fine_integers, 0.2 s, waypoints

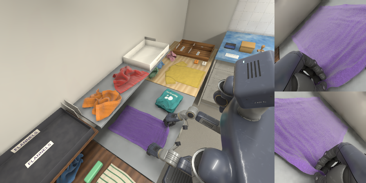R 337 -125 26, 9 2 -100, 96 26 10, 2, tips 16 43 122, 21 60 125, 4 60 124, -13 57 122, -28 59 109. L 336 110 26, 9 -2 -100, -96 25 -9, 3, tips 16 -42 122, 21 -59 125, 3 -60 125, -12 -56 121, -27 -58 109. Base. Camera 181 430 978, 43 -56 -71, -84 -54 -8
33702,-12515,2596,18689,24472,1139,166,1621,4341,12181,2078,6005,12459,380,6009,12399,-1253,5696,12154,-2755,5899,10937,33601,10993,2555,-18835,24402,-1082,267,1603,-4195,12206,2126,-5909,12456,350,-6015,12458,-1236,-5644,12145,-2740,-5798,10936,0,0,0

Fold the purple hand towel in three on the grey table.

34090,-12526,3669,18710,24503,1009,0,1614,4906,11975,2055,5422,12264,388,5857,12340,-1254,5688,12155,-2750,5894,10939,34002,10991,3730,-18831,24401,-1080,0,1599,-4855,11992,2096,-5386,12274,367,-5740,12364,-1238,-5636,12147,-2702,-5859,10936,18,-5,2
